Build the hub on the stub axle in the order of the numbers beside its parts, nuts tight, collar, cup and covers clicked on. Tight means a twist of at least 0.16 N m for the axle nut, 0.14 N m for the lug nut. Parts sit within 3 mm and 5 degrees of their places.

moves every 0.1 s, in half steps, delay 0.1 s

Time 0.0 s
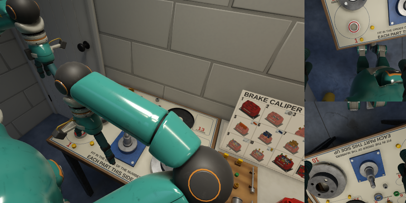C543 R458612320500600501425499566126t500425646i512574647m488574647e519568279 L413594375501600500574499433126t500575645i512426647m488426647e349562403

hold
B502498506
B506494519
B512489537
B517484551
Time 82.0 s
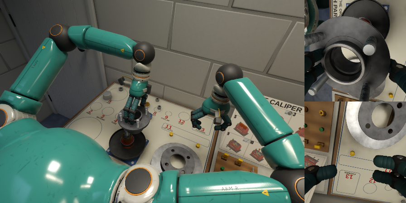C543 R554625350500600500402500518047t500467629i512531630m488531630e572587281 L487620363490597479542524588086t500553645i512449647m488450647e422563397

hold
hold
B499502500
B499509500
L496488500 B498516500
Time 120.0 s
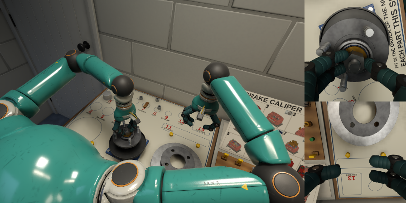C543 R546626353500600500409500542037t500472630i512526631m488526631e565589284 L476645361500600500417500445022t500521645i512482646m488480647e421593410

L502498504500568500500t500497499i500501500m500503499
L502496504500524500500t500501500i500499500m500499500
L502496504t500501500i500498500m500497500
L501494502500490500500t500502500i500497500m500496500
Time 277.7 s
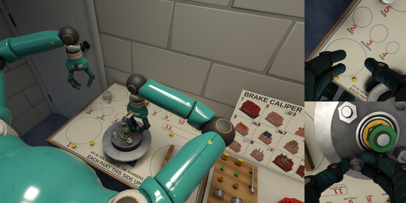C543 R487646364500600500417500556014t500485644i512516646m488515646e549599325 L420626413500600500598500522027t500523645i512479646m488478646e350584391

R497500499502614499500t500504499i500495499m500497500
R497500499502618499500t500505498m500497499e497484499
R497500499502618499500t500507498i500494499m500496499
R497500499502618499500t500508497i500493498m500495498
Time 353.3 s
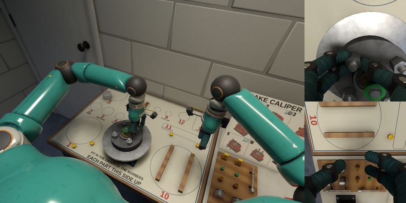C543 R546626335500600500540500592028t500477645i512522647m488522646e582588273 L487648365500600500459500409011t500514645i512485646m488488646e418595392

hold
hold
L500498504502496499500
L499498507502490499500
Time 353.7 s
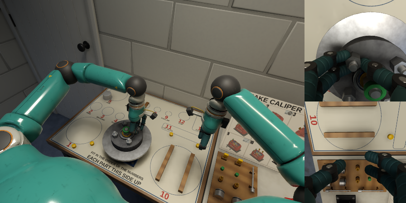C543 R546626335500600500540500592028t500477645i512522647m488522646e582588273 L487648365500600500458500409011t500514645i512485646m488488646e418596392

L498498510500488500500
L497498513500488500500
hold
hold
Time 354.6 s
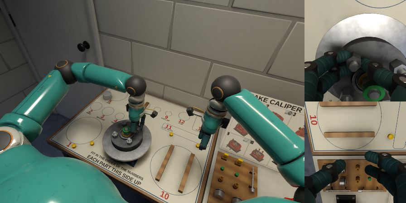C543 R547626335500600500540500592028t500477645i512522647m488522646e582588273 L487648366501600500467500406011t500515645i512485645m488489645e417595392

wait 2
L499500503500500500500
hold
L499500503
hold
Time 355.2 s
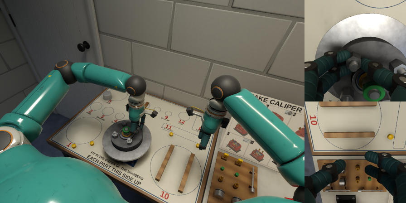C543 R546626335500600500540500592028t500477645i512522647m488522646e582588273 L487648366501600499467500406011t500515645i512485646m488489646e417596392

L500500500500500500500
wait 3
Lt500478488m500514494
L499498507500496500500t500489495i500508497m500507497
L497498513500494500500t500501500i500500501m500500501
Lt500501500i500498500m500498500
L496492509503496501500t500501500i500496500m500496500
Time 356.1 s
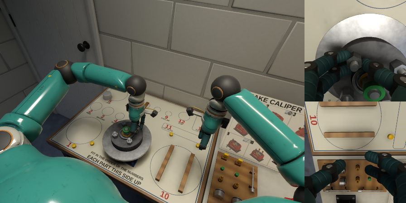C543 R547626335500600500540500592028t500477645i512522647m488522646e582588273 L487648366501600499469499405012t500516645i512485646m488489646e417596392

L497468506t500501499i500496499m500495499
L494446501500492500500t500497499i500499500m500498500
L467450488500460500500t500501499i500498500m500494500
L437468474500422500500i500498501m500495501
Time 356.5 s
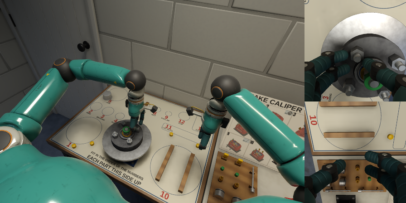C543 R546626335500600500540500592028t500477645i512522647m488522646e582588273 L487643367500600500471500404019t500519645i512482646m488485645e416592392

L423486468500402500500m500495501e436470502
L420496467500402500500t500502501e434470498
L434500473498418501500e446478496
L454500481498440501500i500499500m500499500e461482495
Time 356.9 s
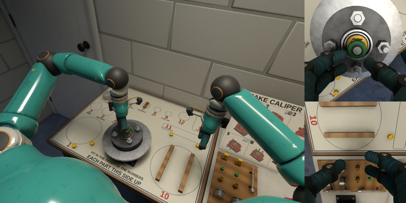C543 R546626335499600500540500592028t500477645i512522647m488522646e582588273 L471637361501600501538501407024t500521645i512480646m488480646e403585392

L478502491498468501500
L495500498
L500500500
hold
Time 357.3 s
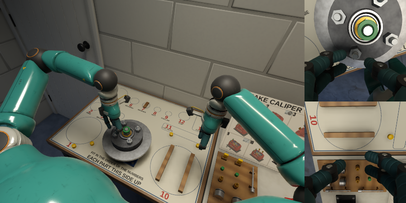C543 R546626335500600500540500592028t500477645i512522647m488522646e582588273 L465637358501600500562500422026t500522646i512479647m488479647e398583391

L500500500501498502500
L502506499501486502500
L501514497500472500500
L501518497500466500500
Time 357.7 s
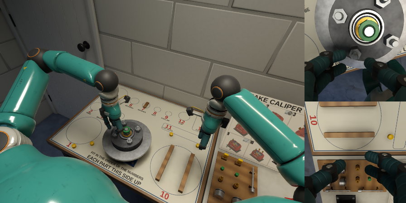C543 R546626335500600500540500592028t500477645i512522647m488522646e582588273 L465638358500600500568501426026t500522646i512479647m488479647e398583391

L501520497500466500500t500499500i500501500m500501500
L501524497500474500500
L500528500500484500500
L500530500500492500500
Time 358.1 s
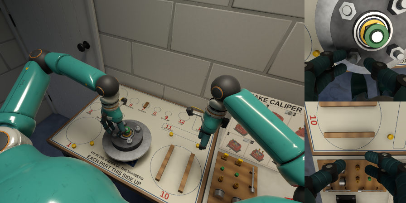C543 R546626335500600500540500592028t500477645i512522647m488522646e582588273 L465643357499600500582501443024t500521646i512480646m488480646e399584392

L500528500t500495500i500504500m500504500
L500516500t500494500i500505500m500505500
L500506500500498500500t500494500
L500500500500500500500t500499500i500505500m500505500
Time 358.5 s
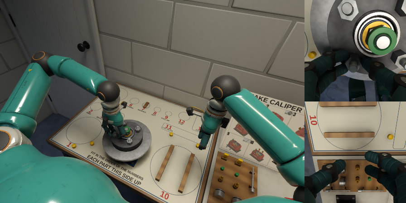C543 R546626335500600500540500592028t500477645i512522647m488522646e582588273 L465648357499600500584501445017t500517646i512483647m488483647e399587392

L500500500500504500500t500498499i500501500m500501500
L500500500500516500500t500489495i500507497m500507497
L499500498500528500500t500479490i500513494m500514494
L499500498500534500500t500473486i500519491m500519491
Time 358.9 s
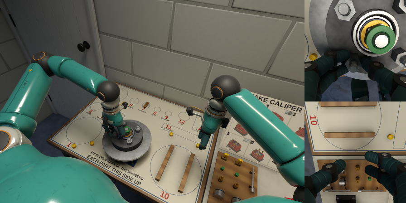C543 R546626335500600500540500592028t500477645i512522647m488522646e582588273 L465648357499600500579501439014t500516645i512485646m488485646e400587392

L499500498500534500500t500475487m500518492e498500501
L500498500500534500500
L501498502500534500500t500482492i500516494m500512496
L501498502500534500500t500483492m500510496
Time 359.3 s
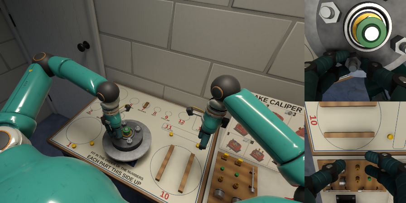C543 R546626335500600500540500592028t500477645i512522647m488522646e582588273 L465648357499600500560501420011t500514645i512484646m488488645e400588393

L501498502499534498500t500481491i500519493m500511496
L501498502499534498500t500478489i500521491m500512494
L503498501500534500500t500477488i500523490m500513494
L503498501500536500500
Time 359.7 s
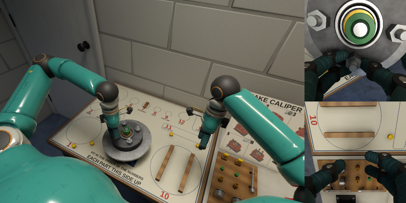C543 R546626335500600500540500592028t500477645i512522647m488522646e582588273 L464648357500600500538500408011t500513645i512483647m488489645e399590393

L503498501500534500500m500512495e498500501
L503498501500520500500
hold
L504498503
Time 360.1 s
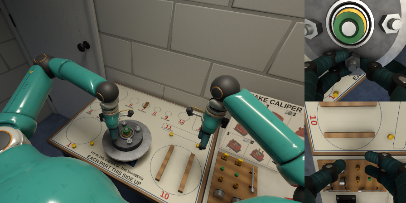C543 R546626335500600500540500592028t500477645i512522647m488522646e582588273 L464648357499600500521501402010t500513644i512483647m488490645e400590393

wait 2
L505498497499494498500
L506498495499486498500
L506498495t500478489i500524489m500511495
L507498496500496500500
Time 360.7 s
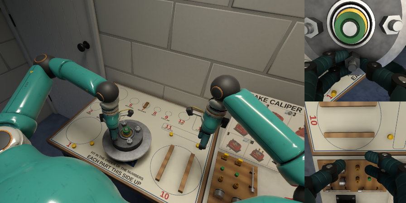C543 R546626335500600500540500592028t500477645i512522647m488522646e582588273 L464648357499600500526500403010t500513644i512483647m488489645e400590393

hold
L505498497
L502500499500500500500
hold
hold
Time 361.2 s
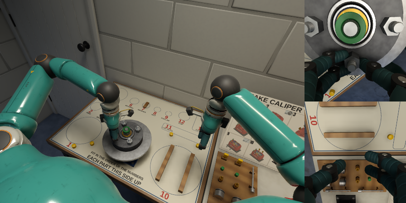C543 R546626335500600500540500592028t500477645i512522647m488522646e582588273 L464648356498600501527501404010t500512644i512482647m488489645e401590393

hold
L500500500500500500500t500480490i500526488
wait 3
Lt500481491i500524489
L504498498499498498500t500490496i500512496m500506498
L505498497498496496500t500501500i500500501m500499500
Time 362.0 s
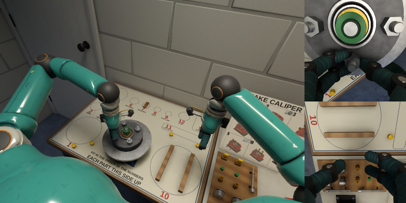C543 R546626335500600500540500592028t500477645i512522647m488522646e582588273 L464648357498600501527501404010t500512644i512482647m488489645e401590393

L505498497t500502500i500499500m500498500
Lt500503500i500498500m500497500
L504498498t500504500i500498499m500497500
L504492500
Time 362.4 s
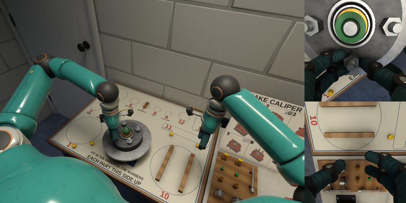C543 R546626335500600500540500592028t500477645i512522647m488522646e582588273 L464648356499600500529500404016t500515645i512478648m488485646e400590393

L504472500m500498499
L501452506t500504500i500498499m500496499
L490450537t500513500i500490499m500487499
L478460570t500521501i500481500m500479501
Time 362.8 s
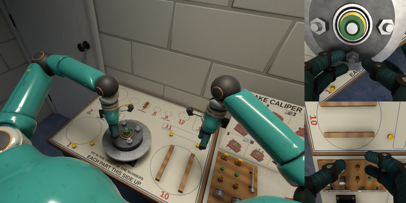C543 R546626335500600500540500592028t500477645i512522647m488522646e582588273 L465642357500600500529500404022t500518645i512477647m488482646e400587392

L472480593t500518501i500486500
L468498604t500512500
L468512607e439516495
L468522604502500499500m500498500e447514494
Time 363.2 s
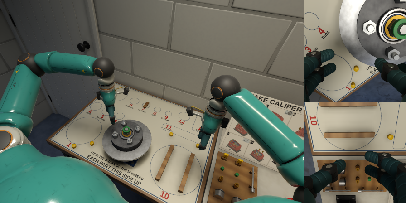C543 R546626335500600500540500592028t500477645i512522647m488522646e582588273 L458637379500600500529500404060t500539646i512461647m488463647e387589392

L470530603
L470534603
L469534602500502500500
L469534602
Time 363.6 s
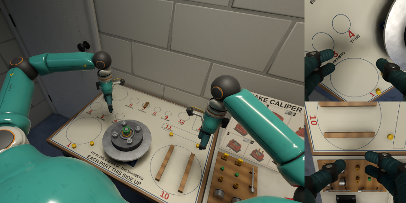C543 R546626335500600500540500592028t500477645i512522647m488522646e582588273 L452643399500600500529500404062t500540645i512461647m488462647e378593391

L470534603502500499500
L470534603
L470534603
L472534602502502499500
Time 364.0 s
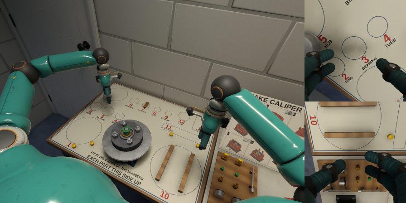C543 R546626335500600500540500592028t500477645i512522647m488522646e582588273 L443652425500600499528499404062t500540645i512461647m488461647e376598391

L473534600e527512509
L473532595
L479522576
L486518555
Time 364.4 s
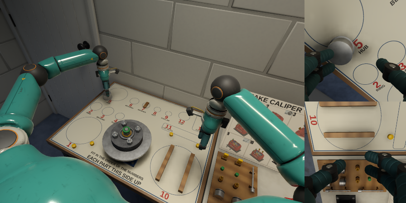C543 R546626335500600500540500592028t500477645i512522647m488522646e582588273 L437659446500600499528499404062t500540645i512461647m488461647e382602393

L494510528
L499502507502500499500
hold
hold
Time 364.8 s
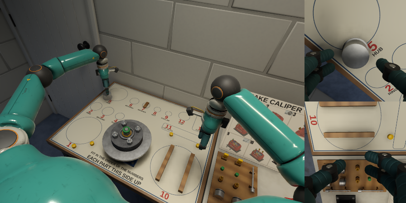C543 R546626335500600500540500592028t500477645i512522647m488522646e582588273 L435661451501600500527500404062t500540645i512461647m488461647e386603394

hold
hold
L496516497
L494534497
L496544497
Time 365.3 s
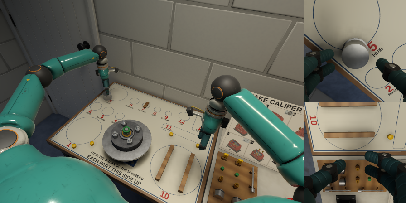C543 R546626335500600500540500592028t500477645i512522647m488522646e582588273 L435662451501600500528500404062t500540645i512461647m488461647e386604394

L499542498
L500540500
L500532500t500496500i500504500m500504500
L500520500t500495500i500505500m500505500
